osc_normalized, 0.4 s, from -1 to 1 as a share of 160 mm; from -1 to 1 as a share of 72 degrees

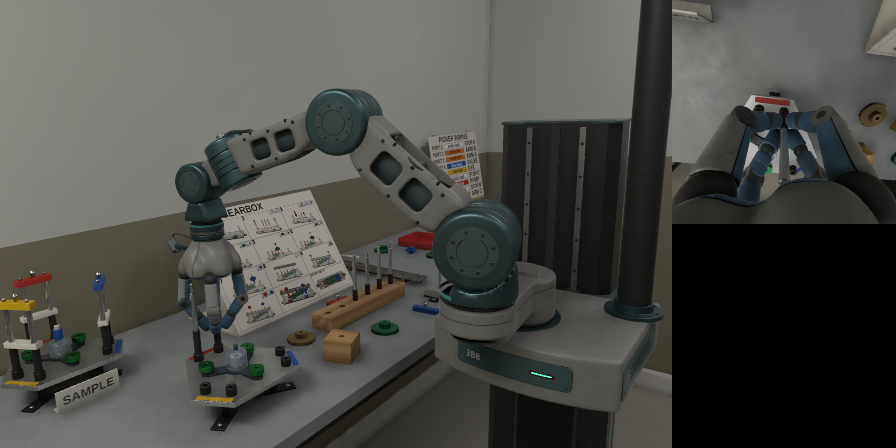R 368 -437 117, 0 0 -100, -79 61 0, 13, tips 0 -16 157, 16 0 157, 0 16 157, -16 0 158. Base. Camera 901 335 492, -74 -64 -22, -65 76 -4

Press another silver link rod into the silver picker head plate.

[-0.003, 0.002, 0.337, 0.000, 0.000, 0.000, 0.64, 0.000, -0.022, 0.000, 0.016, 0.000, 0.000, 0.000, 0.023, 0.001, -0.027, 0.000, -0.002, 0.000, 0.000, 0.000]
